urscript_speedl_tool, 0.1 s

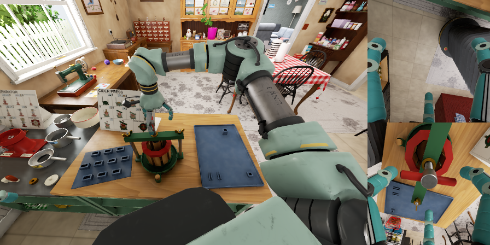R -121 366 397, -1 100 1, 14 0 99, 112, tips 0 -64 146, 55 32 146, -55 32 147. L -451 310 29, 0 100 0, 74 0 67, 142, tips 0 82 147, 71 -41 147, -71 -41 147. Base. Head -22 43. Camera 675, 0 68 73, 100 0 0

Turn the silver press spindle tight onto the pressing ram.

speedl(in_tool([0.006, 0.002, 0.002, 0.00, 0.00, 0.00]), a=5) # right
rq_move(54) # right
set_thumb([0.000, 0.000, 0.000]) # right
set_index([0.000, 0.000, 0.000]) # right
set_middle([0.000, 0.000, 0.000]) # right
speedl(in_tool([0.006, -0.003, 0.003, 0.00, 0.00, 0.00]), a=5) # left
rq_move(0) # left
set_thumb([0.000, 0.000, 0.000]) # left
set_index([0.000, 0.000, 0.000]) # left
set_middle([0.000, 0.000, 0.000]) # left
set_base([0.000, 0.000, 0.00])
set_head([0.00, 0.00])
